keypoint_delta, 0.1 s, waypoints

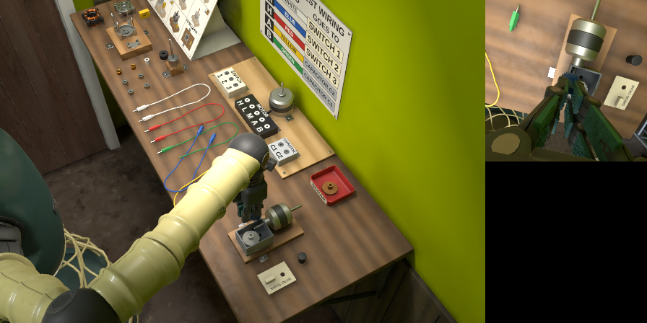R -11 1124 686, 0 100 0, 48 0 -88, 8. Camera 1246, -2 80 60, 100 2 0

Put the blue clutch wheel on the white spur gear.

R513506478502501493495501506
